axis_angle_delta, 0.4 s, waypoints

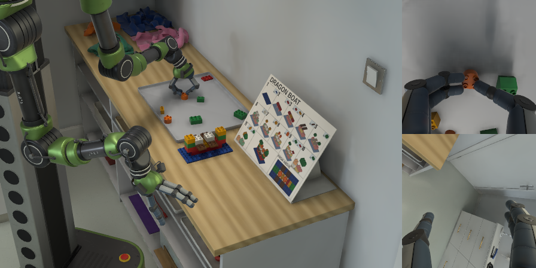R 560 -267 974, 75 -7 -66, 66 -5 75, 126, tips 0 -75 146, 12 74 147, -12 74 147. L 230 653 785, 0 0 -100, 98 21 0, 15, tips 0 16 129, 12 -15 130, -12 -15 130. Base. Camera 1057 -1452 2106, -28 78 -56, 94 33 0

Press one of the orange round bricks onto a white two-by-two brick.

right position: 0.0 0.0 0.0; index: 0.0 0.0 0.0; middle: 0.0 0.0 0.0
left position: 1.2 -2.2 4.9; rotation: -0.75 -0.62 -0.23 0.2; gripper: 0.0; thumb: 0.0 -0.6 -0.3; index: 0.0 0.4 -0.2; middle: 0.0 0.4 -0.2
base: 0.0 0.0 0.0
